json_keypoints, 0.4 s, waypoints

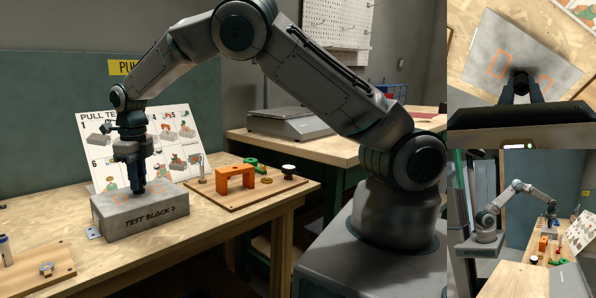R 607 229 88, 0 0 -100, 39 -92 0, 24. Base. Camera -7 603 355, 62 -74 -25, -77 -64 -2
{"arm": {"points": [607.3, 229.2, 207.7, 598.7, 249.1, 87.7, 615.8, 208.9, 87.8]}, "base": [0.0, 0.0, 0.000]}

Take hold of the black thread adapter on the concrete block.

{"arm": {"points": [606.6, 230.7, 208.6, 595.8, 257.1, 88.4, 619.3, 203.3, 88.8]}}
